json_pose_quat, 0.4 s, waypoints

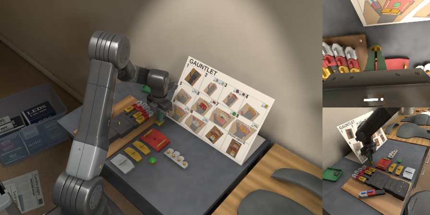R 565 187 36, 0 -1 -100, 6 -100 1, 5. Base. Camera -113 -556 1057, 49 53 -69, 73 -68 0
{"arm": {"position": [0.565, 0.187, 0.036], "rotation": [0.003, 1.000, 0.030, 0.001], "gripper": 0.005}, "base": [0.000, 0.000, 0.000]}

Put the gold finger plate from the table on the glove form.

{"arm": {"position": [0.542, 0.248, 0.081], "gripper": 0.000}}
